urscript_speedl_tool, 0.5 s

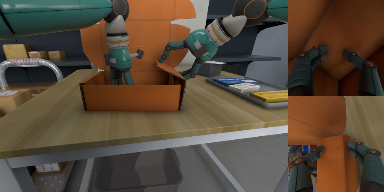R 92 77 446, -56 62 54, 74 67 0, 63, tips 0 -41 146, 12 37 146, -12 41 147. L -67 154 405, 2 99 14, 57 10 -81, 39, tips 0 29 145, 12 -28 146, -12 -28 146. Base. Head -6 22. Camera 176, 0 37 93, 100 0 0

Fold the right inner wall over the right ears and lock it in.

speedl(in_tool([-0.025, 0.028, 0.049, -0.65, 0.25, -0.48]), a=5) # right
rq_move(164) # right
set_thumb([0.000, 0.020, -0.001]) # right
set_index([0.000, -0.015, 0.000]) # right
set_middle([0.000, -0.015, -0.002]) # right
speedl(in_tool([0.000, 0.000, 0.000, 0.00, 0.00, 0.00]), a=5) # left
rq_move(155) # left
set_thumb([0.000, 0.000, 0.000]) # left
set_index([0.000, 0.000, 0.000]) # left
set_middle([0.000, 0.000, 0.000]) # left
set_base([0.000, 0.000, 0.000])
set_head([0.00, 0.00])
